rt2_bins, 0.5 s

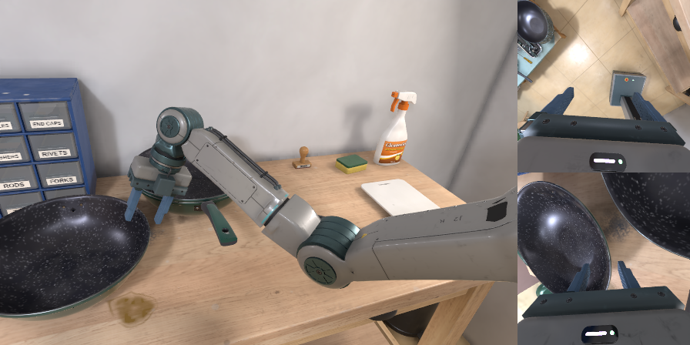R 766 -276 108, 24 32 -91, -56 -72 -40, 52. L 450 380 355, 0 0 -100, 0 -100 0, 110. Camera 343 140 555, 33 -80 -50, -90 -43 8

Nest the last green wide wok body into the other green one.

0 132 134 93 128 128 128 135 128 128 128 128 128 128 0
